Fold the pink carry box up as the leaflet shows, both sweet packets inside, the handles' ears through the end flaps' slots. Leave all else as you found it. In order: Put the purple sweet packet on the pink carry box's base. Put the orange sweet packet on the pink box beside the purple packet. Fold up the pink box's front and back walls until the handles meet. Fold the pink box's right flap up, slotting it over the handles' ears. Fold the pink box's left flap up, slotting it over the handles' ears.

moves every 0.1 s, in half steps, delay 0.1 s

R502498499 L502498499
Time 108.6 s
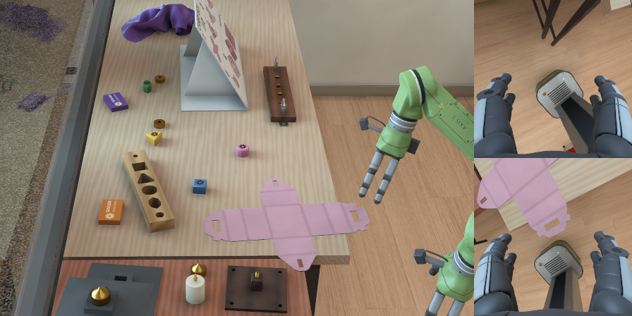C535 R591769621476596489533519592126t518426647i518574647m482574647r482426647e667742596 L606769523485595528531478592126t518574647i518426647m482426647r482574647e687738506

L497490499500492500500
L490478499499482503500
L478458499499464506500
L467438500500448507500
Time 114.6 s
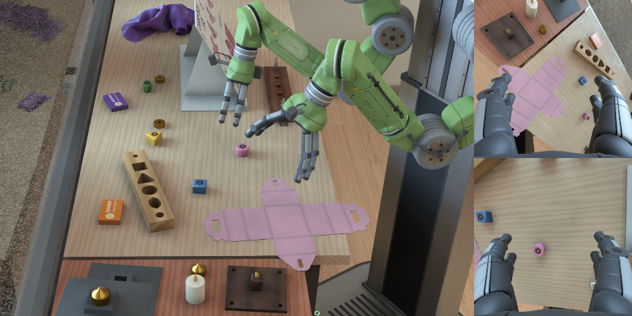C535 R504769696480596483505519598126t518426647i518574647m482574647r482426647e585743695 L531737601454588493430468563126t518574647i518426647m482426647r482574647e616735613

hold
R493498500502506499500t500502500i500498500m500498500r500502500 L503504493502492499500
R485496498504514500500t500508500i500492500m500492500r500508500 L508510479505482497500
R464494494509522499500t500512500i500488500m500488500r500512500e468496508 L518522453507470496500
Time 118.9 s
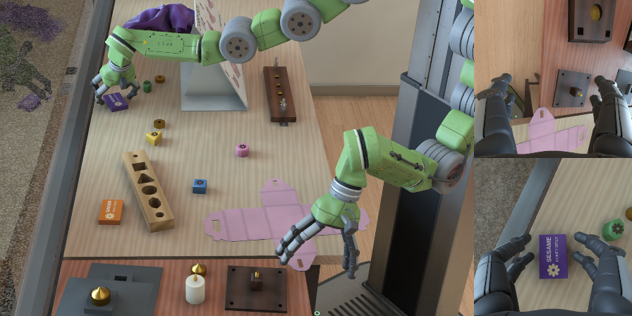C535 R420786743479587545589499545067t518458647i518542646m482542646r482459647e509721705 L550764546472593476406468489126t518574647i518426647m482426647r482574647e619744603

hold
hold
hold
Rt500506500i500494500m500494500r500506500
Rt500511500i500489500m500489500r500511500
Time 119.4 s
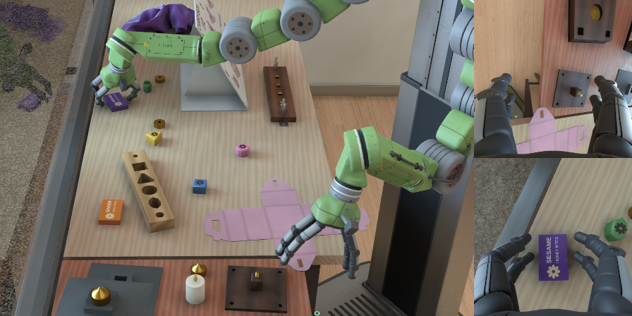C535 R419787743478586545589500545067t518458647i518542647m482542647r482459647e509721705 L550764546472593476406468489126t518574647i518426647m482426647r482574647e619744603

Rt500508500i500492500m500492500r500508500
Rt500504499i500493499m500493499r500507499
Rt500508498i500488498m500488498r500512498
Rt500510498i500485497m500485497r500515497
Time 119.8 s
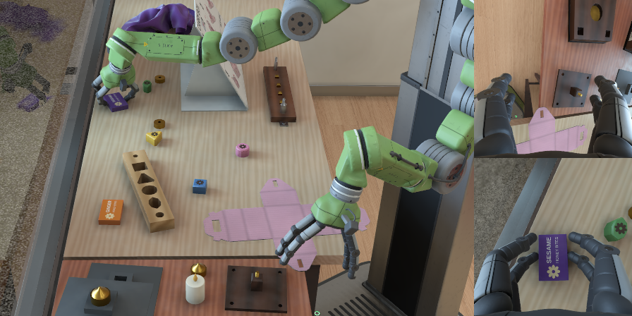C535 R420787743478587545590500545047t518468646i518531646m482532646r482468646e509721705 L550764546472593476406468489126t518574647i518426647m482426647r482574647e619744603

R502496499
Ri500494499
Rt500495502i500509503m500499501r500502501
hold
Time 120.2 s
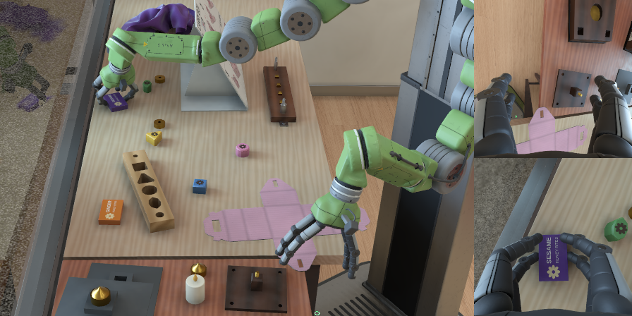C535 R419787743478586545590500545026t518477645i518519644m482530646r482469646e509721705 L550764546472593476406468489126t518574647i518426647m482426647r482574647e619744603

Rm500498500r500503500
R504498500m500496500
Rr500504499
R505492497t500506500i500494500m500499500r500502500
R508484495i500494500
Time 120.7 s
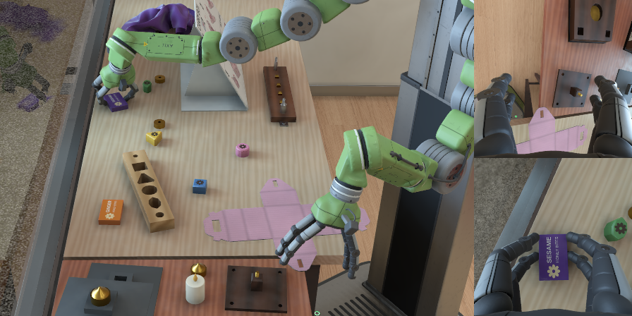C535 R419787743478586545590500545041t518472647i518529647m482531647r482469647e509721705 L550764546472593476406468489126t518574647i518426647m482426647r482574647e619744603

R517470485502498499500t500506500i500494500
R530454469501494497500t500506500i500494500m500499499r500502499
R548446449499486494500t500505500i500494500
R565446431497478492500t500506500i500494500
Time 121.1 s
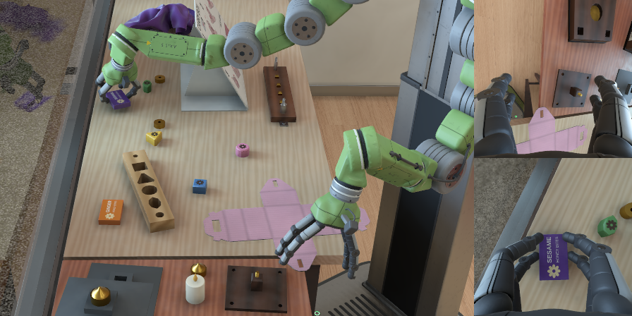C535 R422782740478587545589499546027t518479647i518522647m482532647r482469647e513726703 L550764546472593476406469489126t518574647i518426647m482426647r482574647e619744603

R579454418495472492500t500505500i500494500m500499500r500501500
R583462410495470492500t500505500i500494500
R586470407496472493500t500505500i500494500
R585476402497474492500t500505500i500494500m500499500
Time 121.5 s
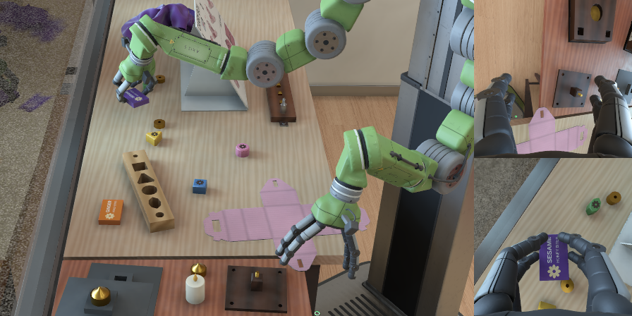C535 R437773724474589538579497562013t518486647i518515647m482533647r482468647e528735698 L550764545472593476406469489126t518574647i518426647m482426647r482574647e619744603

R587480401496474493500t500505500i500494500
R587484401497476495500t500506500i500494500
R590488402497476495500t500503499i500497499e569522478
R589490400498476497500t500503498i500495497m500493498r500507498e566518485
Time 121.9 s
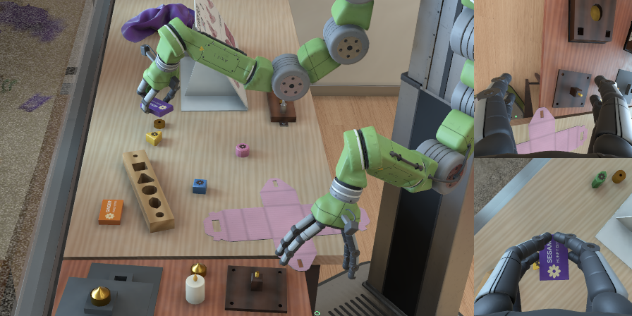C535 R454768704470590531566496575000t518492647i518508647m482533647r482468647e543741693 L550764545472593476406469489126t518574647i518426647m482426647r482574647e619744603

R587492401498478497500t500505496i500490494m500488497r500512497e563514487
R587494401498478497500t500507496i500488494m500485497r500515496
R587498401496478498500t500501499i500497498m500495499r500505499
R589500400496476498500t500501500i500498499
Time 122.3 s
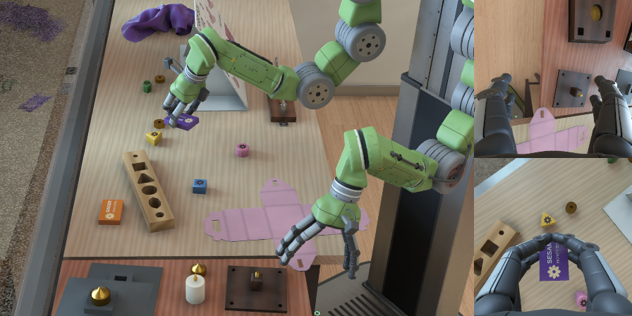C535 R471767684467591525553496585000t518494645i518506645m482531646r482470646e557744690 L550764545472593476406469489126t518574647i518426647m482426647r482574647e619744603

R590502402496476498500t500501500
R588502403497478499500
R588506403497478499500
R588508403498476501500i500497499
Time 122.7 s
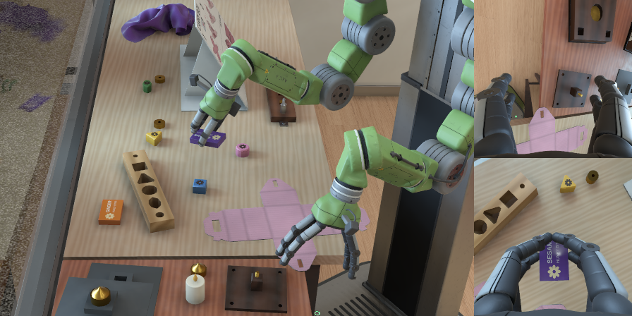C535 R489767663464591518539497592000t518493646i518506645m482532646r482470646e568745691 L550764545472593476406468489126t518574647i518426647m482426647r482574647e619744603

R588512403498474501500
R589514405498474501500
R591516403497474502500
R591520403498472504500
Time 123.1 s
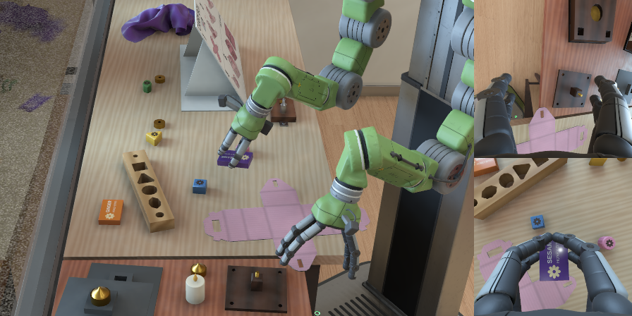C535 R506769643460591511522498597000t518493646i518506646m482532646r482470646e573746692 L550764545472593476406468489126t518574647i518426647m482426647r482574647e619744603

R590524406498470504500
R588530410499466506500
R583540418498466508500
R573548428498470508500
